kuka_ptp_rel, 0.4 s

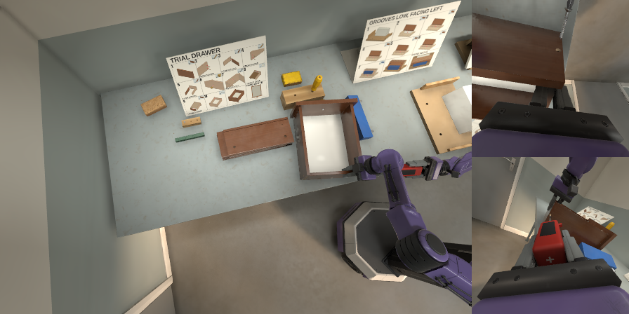R joints 42 56 75 109 -120 50 98, 398 -68 891, 63 78 0, 60 -48 65, 46. L joints 98 19 54 84 58 79 -82, 571 148 907, 23 29 -93, -78 63 0, 17. Torso joints 838. Base. Camera 730 625 2008, 19 -15 -97, -67 -74 -1

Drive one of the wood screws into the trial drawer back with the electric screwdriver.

R: PTP_REL {A1 0.09, A2 -1.59, A3 0.33, A4 -0.92, A5 0.96, A6 -0.20, A7 -0.56}
R: GRIP(36.3)
L: PTP_REL {A1 0.18, A2 0.91, A3 0.14, A4 1.23, A5 -0.76, A6 -0.98, A7 1.05}
L: GRIP(0.0)
